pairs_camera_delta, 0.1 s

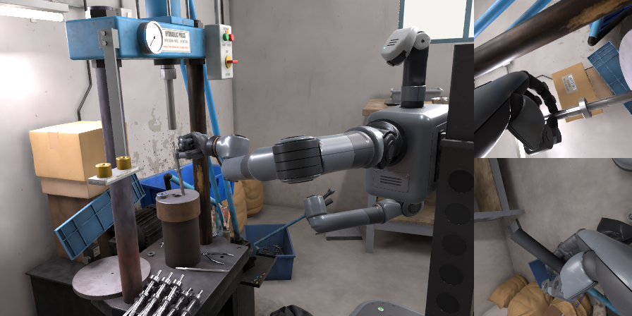R 305 203 1557, -18 -24 95, 47 83 30, 17, tips 17 30 124, 25 63 124, 6 64 125, -14 64 121. L -200 -16 1195, -97 23 -3, 13 44 -89, 0, tips 17 -34 107, 24 -53 109, 6 -45 64, -14 -43 56. Base. Camera 1168, -4 -97 -24

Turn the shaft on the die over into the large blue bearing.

R: position x=+6 y=+8 z=+1 rotation rx=-0.7 ry=-0.4 rz=+1.8 grip=-15 thumb thumb_x=+0 thumb_y=+0 thumb_z=+0 index index_x=-1 index_y=-12 index_z=-4 middle middle_x=+0 middle_y=+0 middle_z=+0 ring ring_x=+0 ring_y=+0 ring_z=+0 | L: position x=-10 y=+8 z=+10 rotation rx=+0.1 ry=+12.4 rz=-6.8 thumb thumb_x=+2 thumb_y=-8 thumb_z=-3 index index_x=-1 index_y=+9 index_z=-6 middle middle_x=+0 middle_y=+0 middle_z=+0 ring ring_x=+0 ring_y=+0 ring_z=+0
